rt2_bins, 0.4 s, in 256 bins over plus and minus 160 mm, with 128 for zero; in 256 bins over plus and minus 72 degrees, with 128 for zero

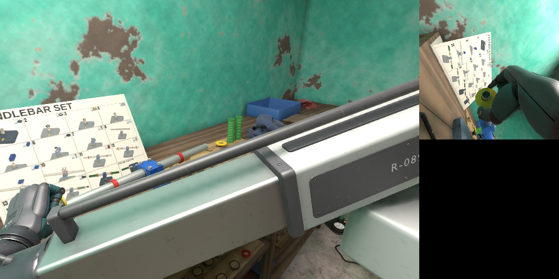R 498 557 121, 58 -65 -48, 75 20 64, 25, tips 15 16 122, 15 78 123, 7 33 70, -7 29 65, -17 31 57. Base. Camera -15 545 433, 77 -53 -36, -56 -83 2

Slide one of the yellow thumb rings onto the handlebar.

0 140 84 128 128 128 128 229 128 128 128 128 128 128 128 128 128 128 128 128 128 128 128 128 128 128
